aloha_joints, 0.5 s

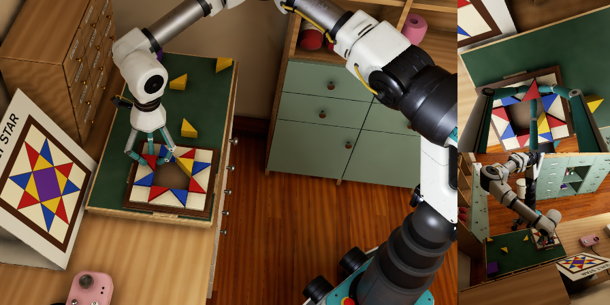R joints -8 99 -6 89 -81 71 -1, 427 -567 64, 0 0 -100, -100 2 0, 26, tips 0 -20 199, 15 10 199, -17 10 199. Torso joints 309. Base. Camera 855 156 1165, -43 -44 -79, -77 63 6
[-0.148, 1.730, -0.108, 1.551, -1.406, 1.246, -0.013, 0.15, 0.000, -0.020, 0.199, 0.015, 0.010, 0.199, -0.017, 0.010, 0.199, 0.309, 0.000, 0.000, 0.000]

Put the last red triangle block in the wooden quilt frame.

[-0.106, 1.740, -0.137, 1.557, -1.397, 1.259, -0.014, 0.18, 0.000, -0.021, 0.199, 0.019, 0.011, 0.199, -0.019, 0.011, 0.199, 0.309, 0.000, 0.000, 0.000]
